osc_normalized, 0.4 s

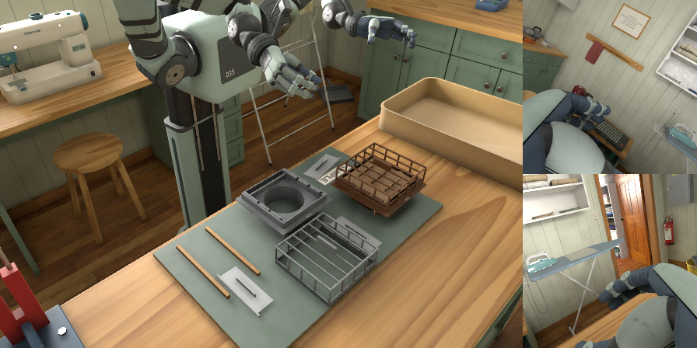R 520 -191 358, 83 35 -44, 43 -90 11, 44, tips 13 10 105, 20 65 106, 5 68 105, -8 33 55. L 514 127 352, 70 -70 -12, -71 -70 -5, 81, tips 13 10 103, 18 -89 104, 3 -89 105, -11 -90 102. Base. Camera 928 -780 705, -54 58 -61, 75 66 -3

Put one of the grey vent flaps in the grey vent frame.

[-0.131, 0.330, -0.443, -0.482, 0.194, 0.350, 0.56, 0.000, 0.069, 0.001, 0.000, -0.043, 0.001, 0.000, -0.049, 0.001, 0.000, 0.000, 0.000, 0.000, 0.000, 0.000, 0.000, 0.000, 0.000, -1.00, 0.000, 0.000, 0.000, 0.000, 0.000, 0.000, 0.000, 0.000, 0.000, 0.000, 0.000, 0.000, 0.000, 0.000, 0.000]
